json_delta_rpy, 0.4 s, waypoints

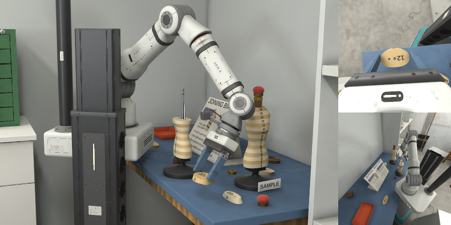R -352 -390 90, -29 45 -85, 85 53 -1, 82. Base. Camera -1707 -550 495, 97 19 -17, 19 -98 1

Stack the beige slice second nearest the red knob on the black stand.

{"arm": {"position": {"x": 62.4, "y": 39.2, "z": 137.8}, "rotation": {"roll": 0.3, "pitch": -0.1, "yaw": -0.2}, "grip": 0.65}, "base": {"forward": 0.2, "left": 0.0, "turn_left": 0.0}}
